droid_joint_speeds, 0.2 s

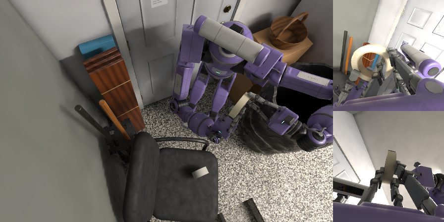R joints 57 6 -38 101 20 63 -79, 398 113 1364, -16 2 99, 34 94 3, 24. L joints 88 106 -47 112 17 76 -43, 359 139 1442, -34 -94 -4, -77 25 59, 15. Torso joints 479. Camera 795 -34 2164, -34 -14 -93, -38 93 0

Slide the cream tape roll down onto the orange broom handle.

[0.00, 0.00, 0.00, 0.00, 0.00, 0.00, 0.00, 1.00, 0.00, 0.00, 0.00, 0.00, 0.00, 0.00, 0.00, 0.68, 0.000]
